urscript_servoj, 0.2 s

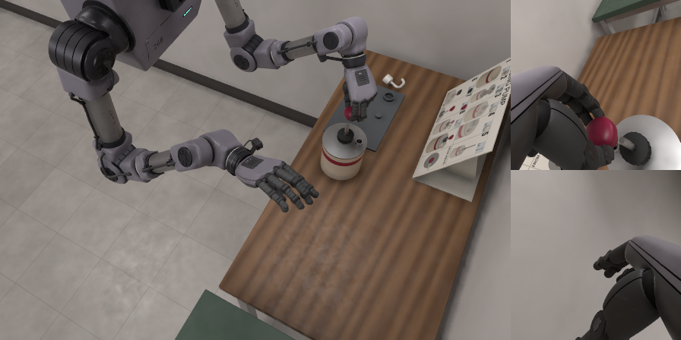R joints -7 9 136 152 36 -158, 525 -238 465, 83 -30 -46, 49 0 87, 96, tips 15 -12 123, 26 105 124, 5 106 125, -16 106 122, -40 102 103. L joints 13 -2 112 24 -97 -36, 496 188 276, 0 0 -100, -71 70 0, 32, tips 15 -24 124, 23 -71 125, 5 -71 125, -12 -43 56, -28 -40 51. Torso joints 607. Base. Camera 689 -601 1240, -30 43 -85, 87 48 -7
servoj([-0.1139, 0.1587, 2.3697, 2.6516, 0.6232, -2.7621]) # right
rq_move(0) # right
set_thumb([0.015, -0.012, 0.123]) # right
set_index([0.026, 0.105, 0.124]) # right
set_middle([0.005, 0.106, 0.125]) # right
set_ring([-0.016, 0.106, 0.122]) # right
set_little([-0.040, 0.102, 0.103]) # right
servoj([0.2288, -0.0302, 1.9519, 0.4114, -1.6860, -0.6278]) # left
rq_move(170) # left
set_thumb([0.015, -0.024, 0.124]) # left
set_index([0.023, -0.071, 0.125]) # left
set_middle([0.005, -0.071, 0.125]) # left
set_ring([-0.012, -0.043, 0.056]) # left
set_little([-0.028, -0.040, 0.051]) # left
set_torso([0.607])
set_base([0.000, 0.000, 0.0000])

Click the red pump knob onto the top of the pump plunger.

servoj([0.2098, -0.0441, 1.9258, 0.4000, -1.6491, -0.6571]) # left
rq_move(210) # left
set_thumb([0.020, -0.063, 0.107]) # left
set_index([0.021, -0.049, 0.118]) # left
set_middle([0.005, -0.051, 0.117]) # left
set_ring([-0.012, -0.042, 0.056]) # left
set_base([0.000, 0.000, -0.0001])
